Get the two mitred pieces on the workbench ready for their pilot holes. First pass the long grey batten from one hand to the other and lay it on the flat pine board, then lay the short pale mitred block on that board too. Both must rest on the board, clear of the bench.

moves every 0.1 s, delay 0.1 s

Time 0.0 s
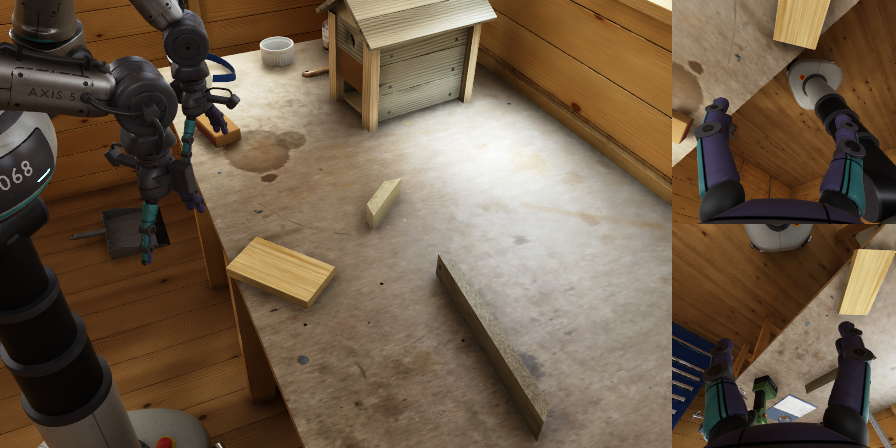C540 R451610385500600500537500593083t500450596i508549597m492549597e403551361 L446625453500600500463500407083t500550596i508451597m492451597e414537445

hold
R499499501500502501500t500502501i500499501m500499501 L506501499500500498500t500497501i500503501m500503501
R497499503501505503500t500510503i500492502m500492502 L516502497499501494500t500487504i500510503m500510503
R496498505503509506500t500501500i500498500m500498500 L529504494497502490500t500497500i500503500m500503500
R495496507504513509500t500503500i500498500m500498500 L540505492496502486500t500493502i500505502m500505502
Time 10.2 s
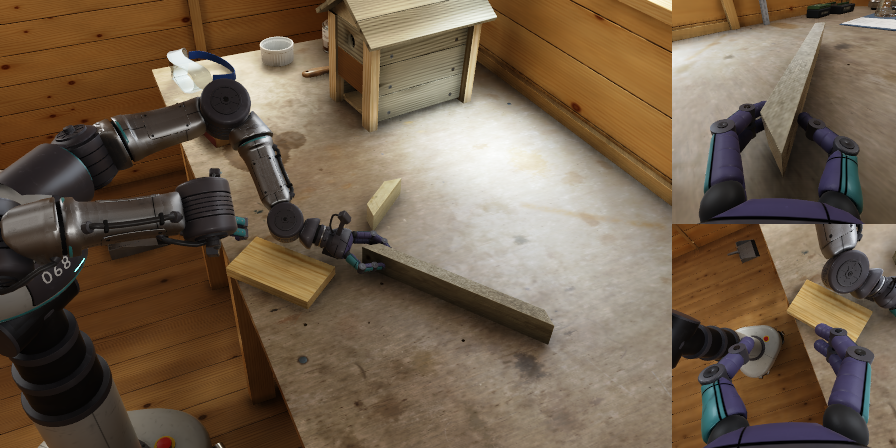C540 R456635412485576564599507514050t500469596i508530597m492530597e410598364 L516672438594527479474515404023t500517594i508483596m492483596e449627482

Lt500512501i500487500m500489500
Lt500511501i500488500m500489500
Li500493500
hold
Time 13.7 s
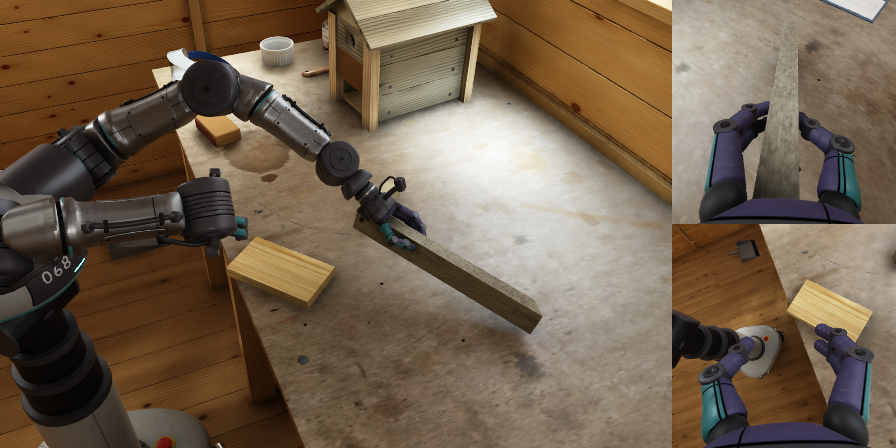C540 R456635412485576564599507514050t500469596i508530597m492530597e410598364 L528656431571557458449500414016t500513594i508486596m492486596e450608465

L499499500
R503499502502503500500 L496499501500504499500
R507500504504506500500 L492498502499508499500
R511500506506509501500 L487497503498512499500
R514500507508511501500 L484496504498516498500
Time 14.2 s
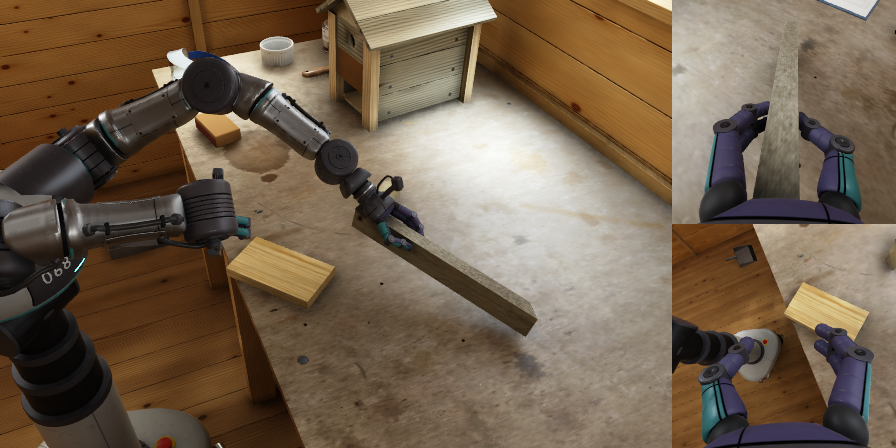C540 R458635413489573568599507509050t500469596i508530597m492530597e411599363 L525656431568556452442500418016t500513594i508486596m492486596e449609471

R516500508509513500500 L481496504498518497500
R517500509509514500500 L480496503498518498500
R516500509508513500500 L479496502498518498500
R515500507507512499500 L478496502497519498500
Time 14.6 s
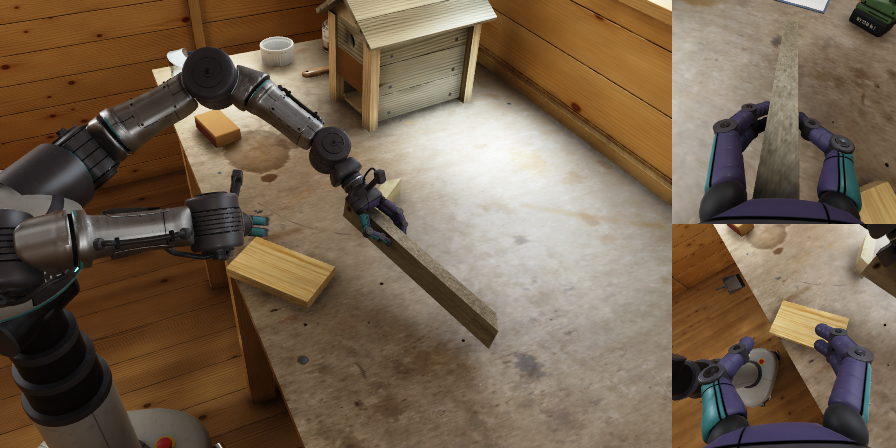C540 R465635417502563577599509490050t500469596i508530597m492530597e413602363 L517655432554552434423500436016t500513594i508486596m492486596e446611481

R511500506506509499500 L477496503497519499500
R507500504504506499500 L477495503497518499500
R503500502502503499500 L476496504497518499500
R501499500501501500500 L475497505498518500500t500471479i500528484m500528484
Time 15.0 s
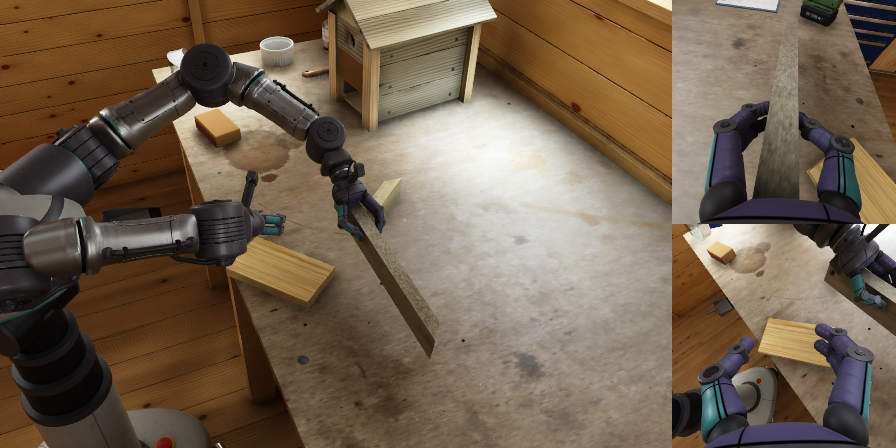C540 R469635420512557581597509479050t500469596i508530597m492530597e414603363 L507653433535548420408500460016t500513594i508486596m492486596e443614487

L475496506498518500500
L475496507497518499500
L475496508497518500500
L474496509497519500500
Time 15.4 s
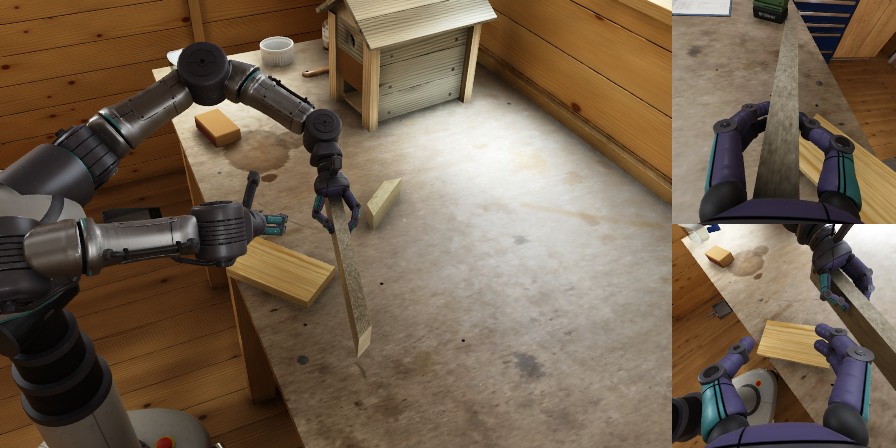C540 R470635419512557581597509479050t500469596i508530597m492530597e414603363 L495652435512545411401499486016t500513594i508486596m492486596e440615491

L474496510497519500500
L474496511497518501500
L475496511497517501500
L477496510497516501500
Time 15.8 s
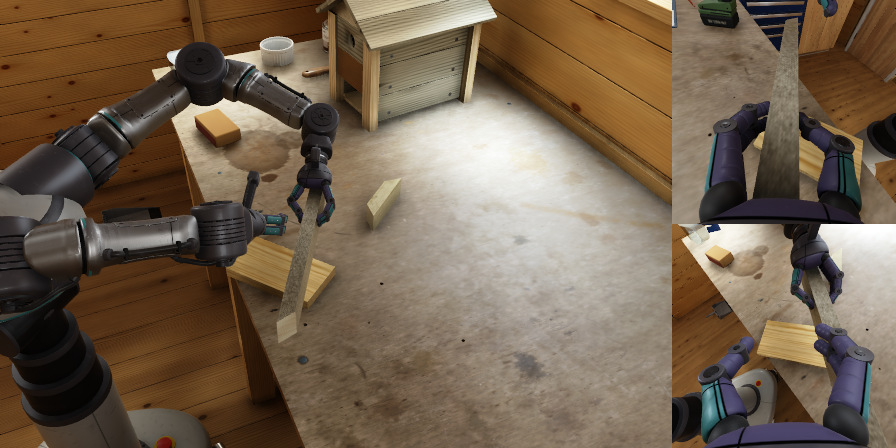C540 R470635419512557581597509479050t500469596i508530597m492530597e414603363 L484650439487541410401499514016t500513594i508486596m492486596e438617494

L481497508498513501500
L487498505499509501500
L493498502499505500500
hold
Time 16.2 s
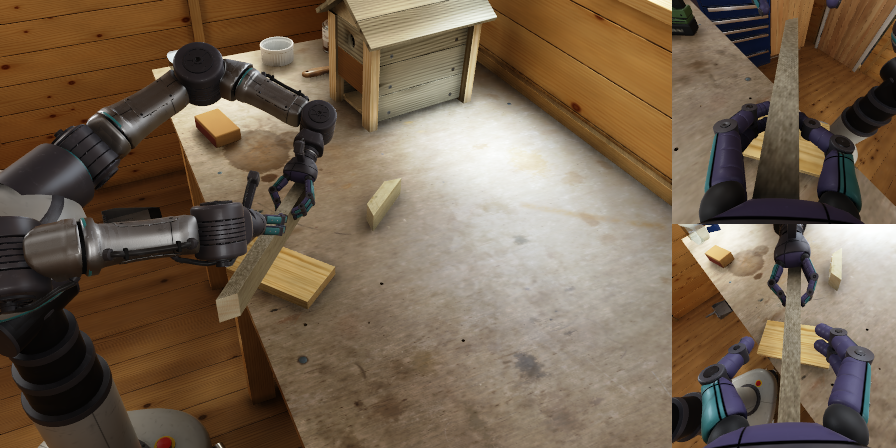C540 R470635419512557581597509479050t500469596i508530597m492530597e414603363 L476649442471539412405498530016t500513594i508486596m492486596e437617495

L500499500500500500500
hold
R500501501t500502500i500498500m500498500 L500500500
R500507504t500506500i500495500m500495500
R500515506500500501500t500502500i500498500m500498500
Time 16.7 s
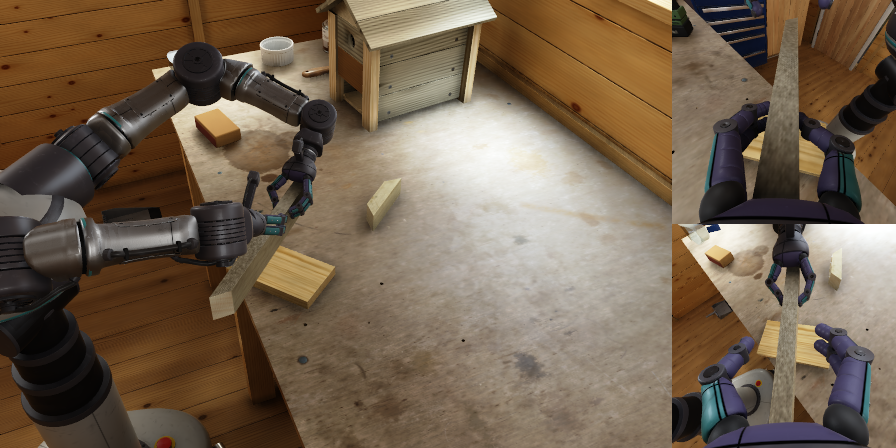C540 R470635420512557581597509479050t500469596i508530597m492530597e414603363 L476649442471539413405499531016t500513594i508486596m492486596e437617495

R501522509t500503500i500497500m500497500
R501526511500500501500t500510498i500491499m500491499
R501524510501501502500t500501500i500498500m500498500
R501519508t500502500i500497500m500497500
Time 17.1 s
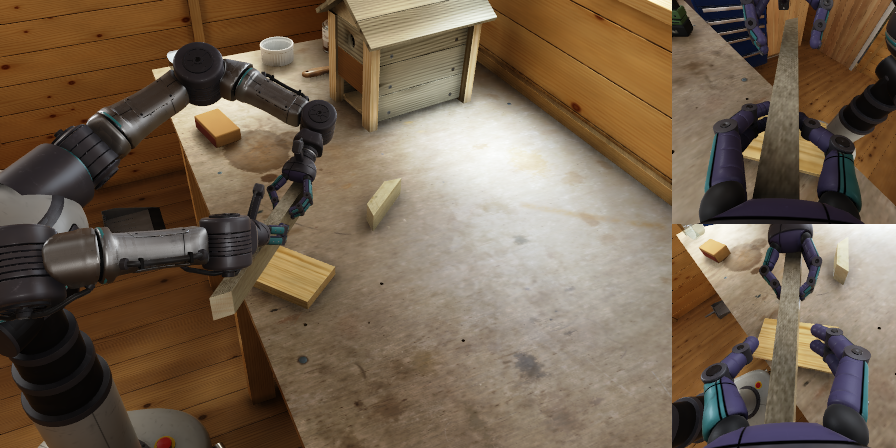C540 R470644423512557581597510479040t500475596i508526596m492526596e416607365 L476649442471539413405499531016t500513594i508486596m492486596e437617495

R501514506t500503501i500496501m500496501
R500510505t500508500i500492500m500492500
R500506503t500510500i500489500m500489500
Rt500505499i500497499m500497499
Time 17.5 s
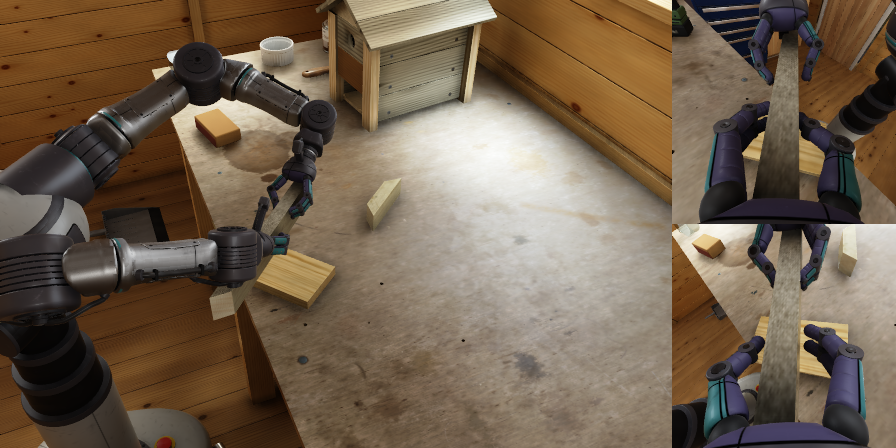C540 R470651427511557582597512478026t500481596i508519597m492519597e418612366 L476649442471539413405499531016t500513594i508486596m492486596e437617495

Rt500514494i500489496m500489496
Rt500524485i500480491m500480491
Rt500530477i500473486m500473486
Rt500529479
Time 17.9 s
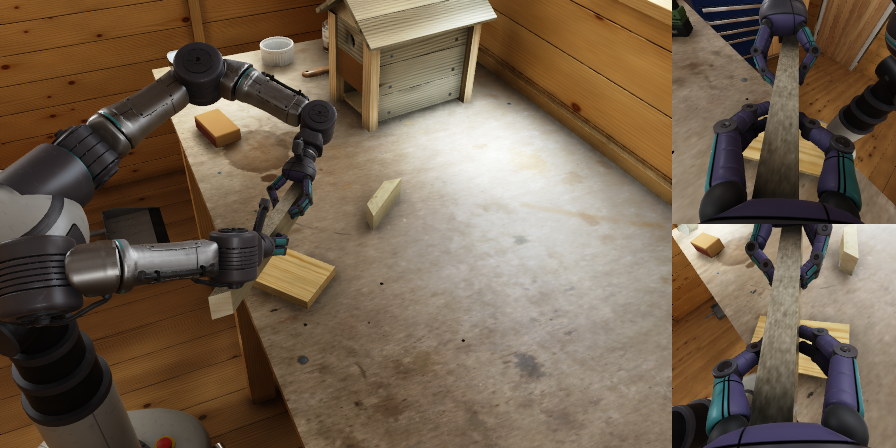C540 R470651427512557582597512478017t500487594i508515596m492515596e418612366 L476649442471539413405499531016t500513594i508486596m492486596e437617495

Rt500529479i500473486m500473486 Lt500476486i500522489m500522489
Lt500491497i500508498m500508498
L500498500t500501500i500500501m500499500
Li500499500
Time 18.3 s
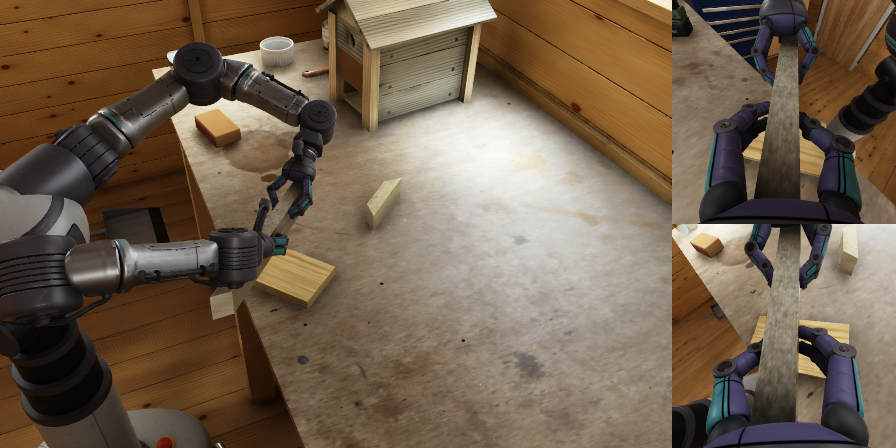C540 R470651427512557582597512478016t500487594i508515596m492514596e418612366 L476649442471539412405498531017t500514595i508486597m492486596e437617495

Lm500499500
Lt500499499i500499499m500499500
L500499501t500501500i500497500m500497500
L501492504t500506500i500493500m500493500
L503484508t500512500i500490500m500490500
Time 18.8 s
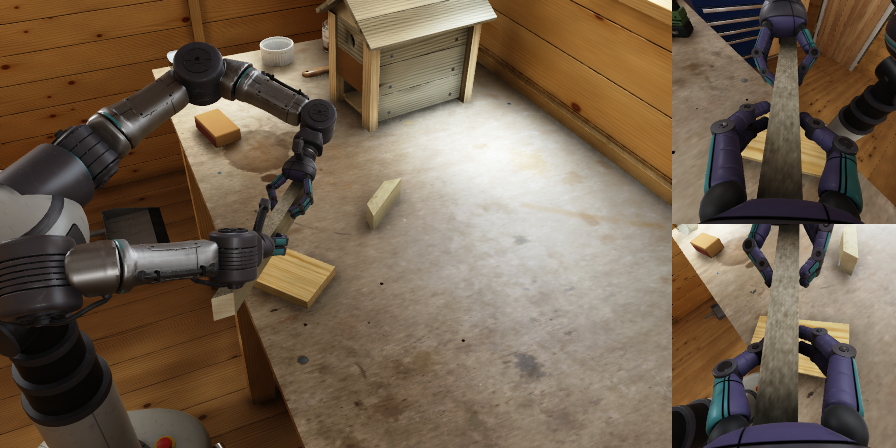C540 R470651427512557582597512478016t500487594i508514596m492514596e418612366 L476648442471539412405499531023t500517595i508483596m492483596e437617495

L509476513501496500500t500515500i500488500m500488500
L515473515502491500500t500510500
R499499500500504500500 L518481509503486500500
R498499501500508500500 L519492501504483499500t500501501
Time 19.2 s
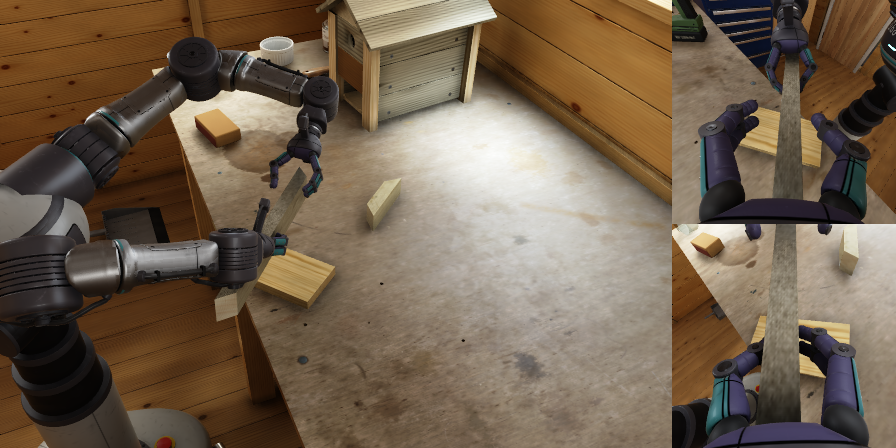C540 R470651427511557582597512478016t500487594i508514596m492514596e418612366 L480639447477540411403498525047t500530595i508472597m492473596e436615495

R497498501500512500500 L519499497505482499500
R496498501500516500500 L518502496505481500500e497499503
R495498501500518499500 L518503496504481501500
R495499501499518499500 L518503495504482501500
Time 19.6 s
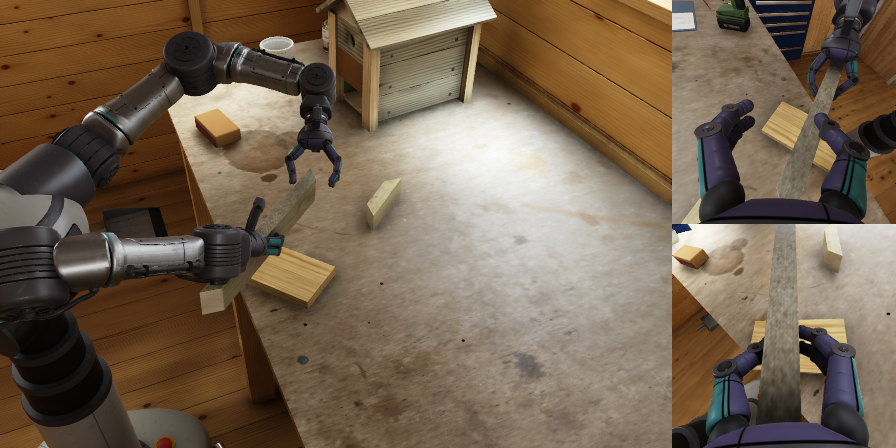C540 R470651427525557578592512462016t500487594i508514596m492514596e416606364 L489638447500546411400498498050t500531596i508470597m492471596e434613496

R496499501499518499500 L518503495504482501500
R496500501500518500500 L518503496504481501500
R495501500500519500500 L517503498504481501500
R495502500499519499500 L516503501504482501500
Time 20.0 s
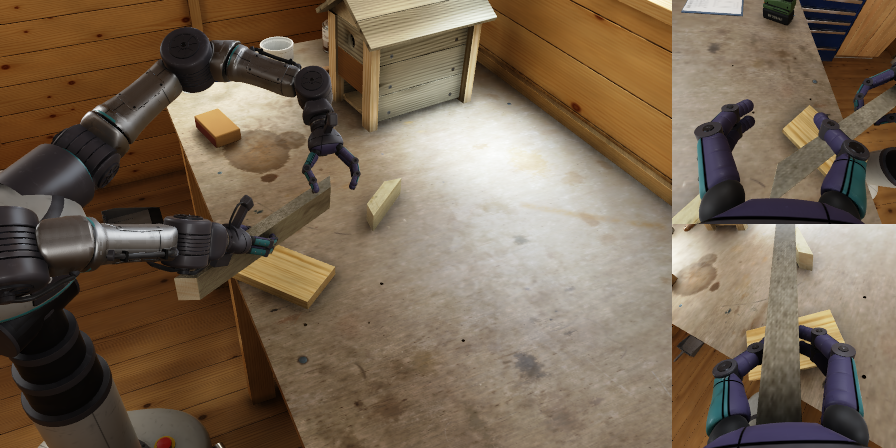C540 R468651427548557566576511436016t500487594i508514596m492514596e412599365 L498640445526552419406496467050t500531596i508470597m492470596e434609495

R496504502499518499500 L515503504504482502500
R497507506500518499500 L514504506504481503500
R499511513500518499500 L513504508504481503500
R500514519499516500500e504508530 L512504509504482503500
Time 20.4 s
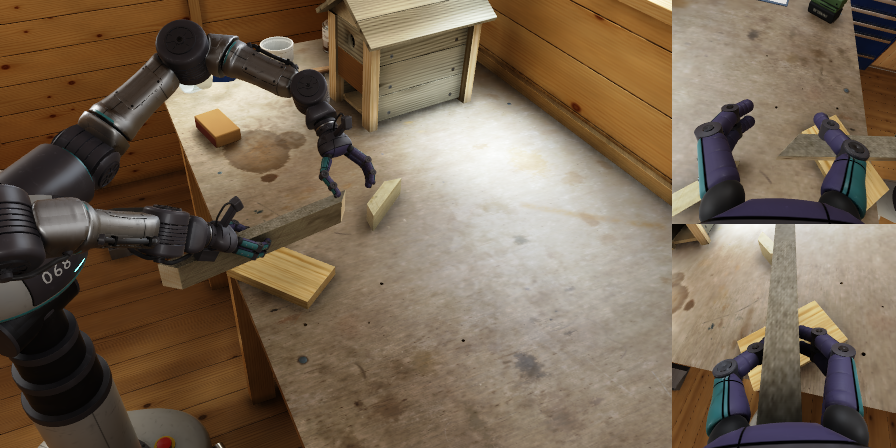C540 R467654429566557550555510417016t500487594i508514596m492514596e411598372 L505642448545558432419496442050t500531596i508470597m492470596e433604492

R501513521499512500500e507513525 L512503509503482503500
R501511518500508500500t500529480i500473485m500473485e510518514 L512503509503482503500
R501506510500504500500e507514505 L512504509503482503500
R500502503 L512504509502481504500
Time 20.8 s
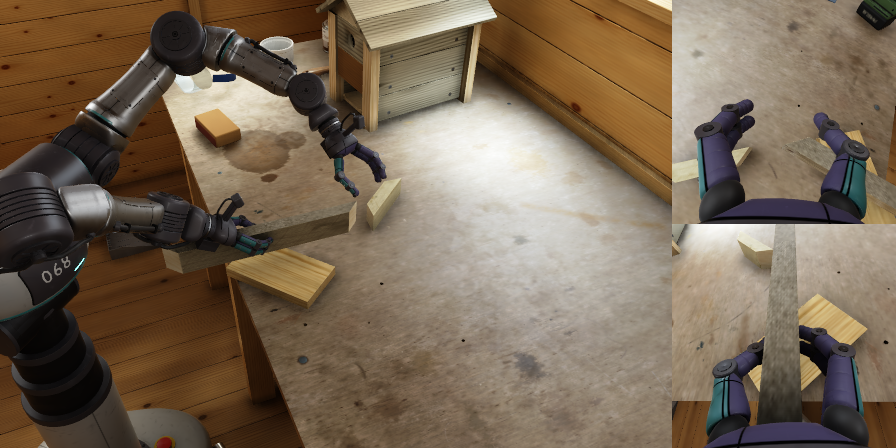C540 R467659436572557539542509409016t500487594i508514596m492514596e413603379 L510643452557563447435495424050t500531596i508470597m492470596e434600488

L510504510502481504500
L509504510502482504500
L507504510502482504500
L505505510501482504500
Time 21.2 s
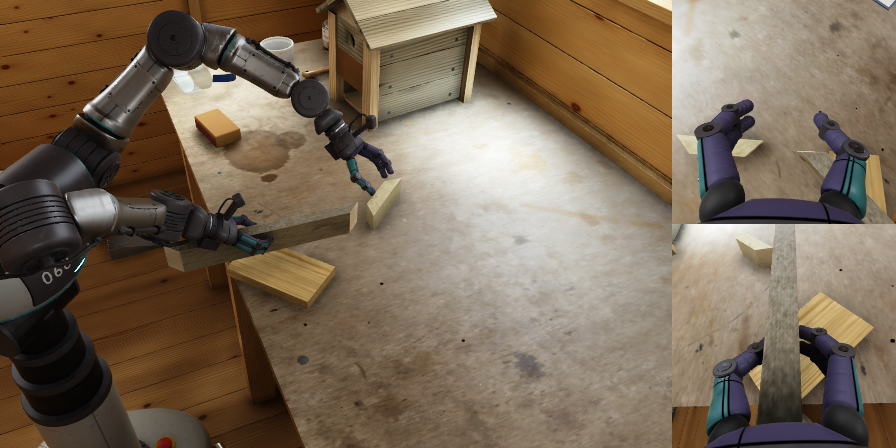C540 R467659437573557538541509409016t500487594i508514596m492514596e414605379 L515645457565568466458494409050t500531596i508470597m492470596e436595479

L503505510501481504500
L502505511501481504500
L502504511500482505500
L502505511500482505500
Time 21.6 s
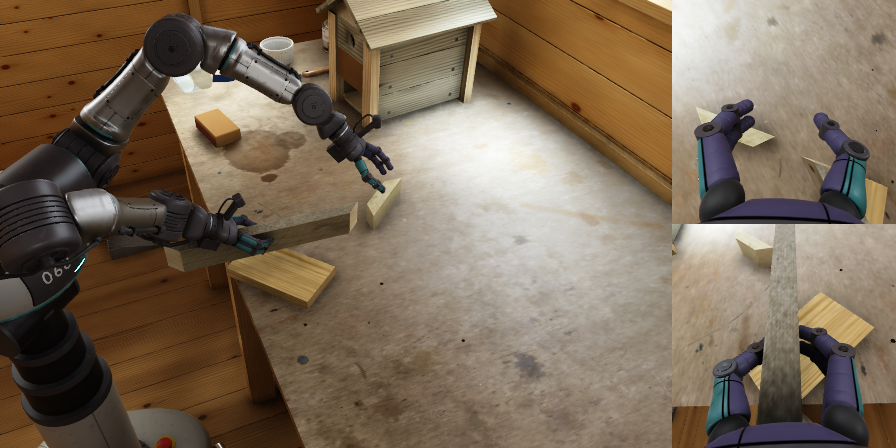C540 R467659437573557538541509409016t500487594i508514596m492514596e414605379 L516648462567573488489494401050t500531596i508470597m492470596e438592466

L502505511500482504500
L501504511499482504500
L501504510499481504500
L501505509499481504500
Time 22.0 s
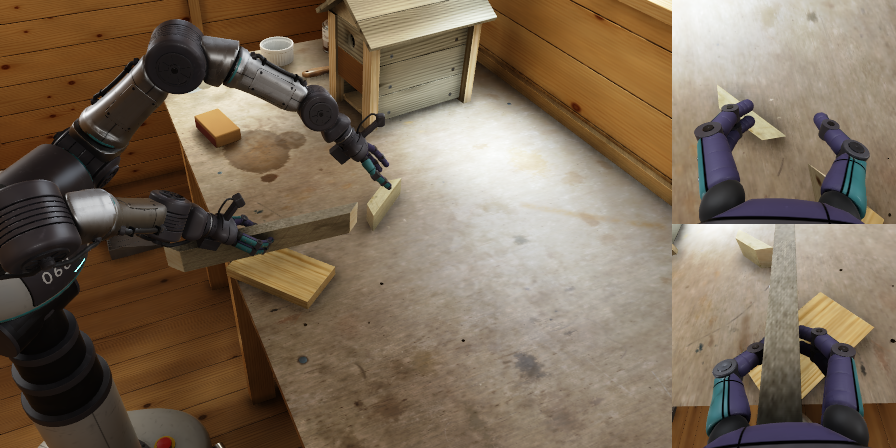C540 R467659437573557538541509409016t500487594i508514596m492514596e414605379 L517650467563577505517493402050t500531596i508470597m492470596e441593455

L500506507499482504500
L499505506498482504500
L498505504498482504500
L497505503498482504500
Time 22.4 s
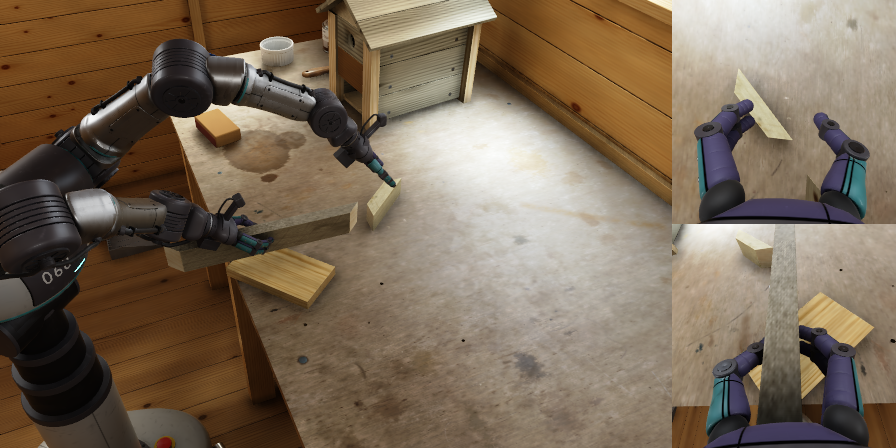C540 R467659437573557538541509409016t500487594i508514596m492514596e414605379 L517652470556581518541492409050t500531596i508470597m492470596e443596448

L497506502497481504500
L497506502497481504500
L497505502497482503500
Rt500528481i500473484m500473484 L497505503497482503500
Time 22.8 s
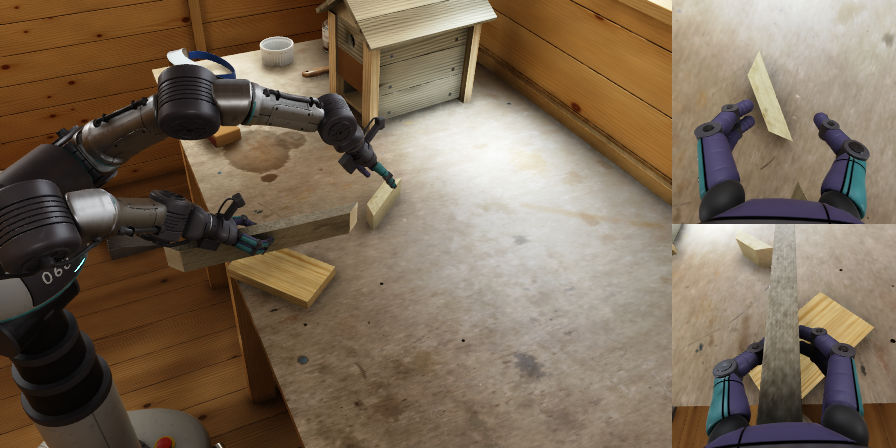C540 R467659437573557538541509409016t500487594i508514596m492514596e414605379 L515655472543585530567492427050t500531596i508470597m492470596e447604441

L497506503496482502500
L497505502496483502500
L498504502497487502500
L498503502498491501500
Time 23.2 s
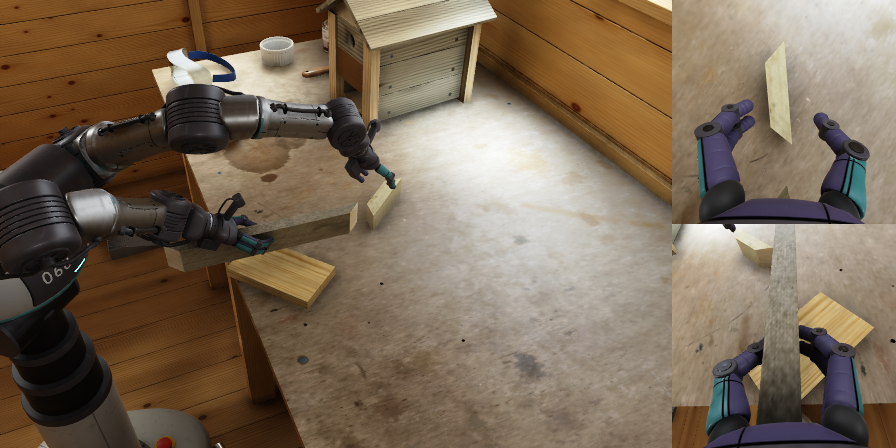C540 R467659437573557538541509409016t500487594i508514596m492514596e414605379 L514658473532588535584491446050t500531596i508470597m492470596e449609440

L499501501
L500500500500499500500
hold
hold
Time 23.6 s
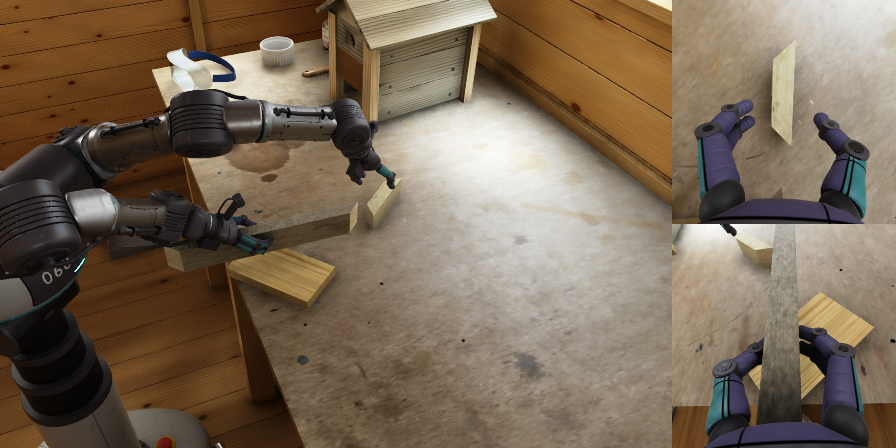C540 R467659437573557538541509409016t500487594i508514596m492514596e414605379 L514658473529589535587491452050t500531596i508470597m492470596e449609440

R499506500499500499500 L502510504t500498499i500502500m500502500
R499514499497500499500e507513497 L505521509t500496499i500504500m500504500
R499515498497500499500e508515496 L507527512t500482497i500514499m500514499
R499512498498500499500e506512497 L508527511t500498500i500502500m500502500
